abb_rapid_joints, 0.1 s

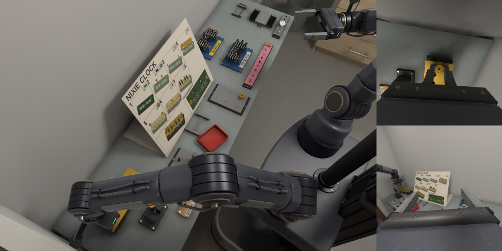R joints 41 -11 -20 125 68 89 52, 326 -315 1111, 76 65 -7, 64 -76 -5, 110. L joints 29 38 -16 65 -6 65 66, 466 560 864, 0 0 -100, 97 23 0, 22. Torso joints 454. Camera 183 595 1759, 27 -44 -86, -80 -60 5
T_ROB_R: MoveAbsJ [41.1,-11.5,-20.4,125.2,67.8,89.1,51.7], vmax, fine, tool0;
T_ROB_R: g_MoveTo 110.0;
T_ROB_L: MoveAbsJ [28.6,38.0,-15.7,65.3,-6.2,65.0,65.6], vmax, fine, tool0;
T_ROB_L: g_MoveTo 21.8;
Set_torso [453.7];

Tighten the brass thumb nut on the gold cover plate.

T_ROB_R: MoveAbsJ [41.1,-11.5,-20.3,125.2,67.8,89.0,51.7], vmax, fine, tool0;
T_ROB_L: MoveAbsJ [31.7,37.6,-9.9,65.2,-10.5,65.4,38.5], vmax, fine, tool0;
T_ROB_L: g_MoveTo 0.4;
